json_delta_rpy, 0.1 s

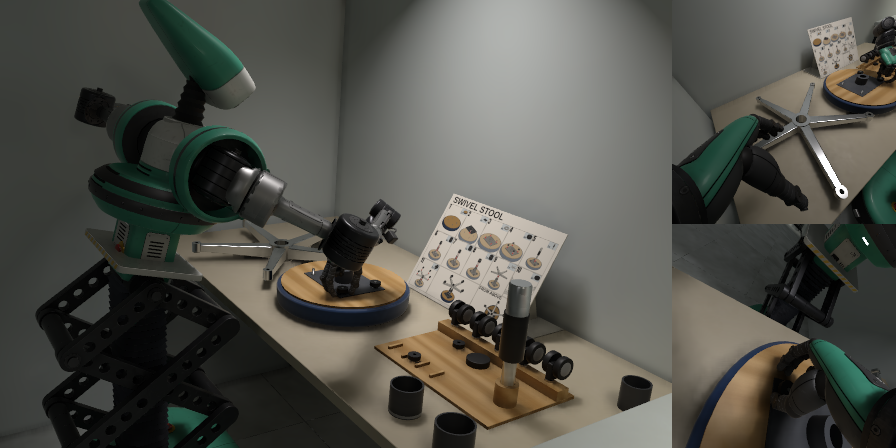R 457 -119 79, 0 1 -100, -96 28 1, 34, tips 15 22 125, 24 71 125, 7 71 126, -10 40 66, -22 39 60. L 371 524 229, -15 -46 -88, -96 29 0, 96, tips 15 12 123, 21 -106 124, 4 -106 125, -12 -107 122, -28 -104 102. Base. Camera -478 -1505 761, 52 80 -29, 84 -53 5

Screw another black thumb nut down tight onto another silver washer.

{"right": {"position": {"x": 5.3, "y": 3.3, "z": -0.1}, "grip": 0.33}}
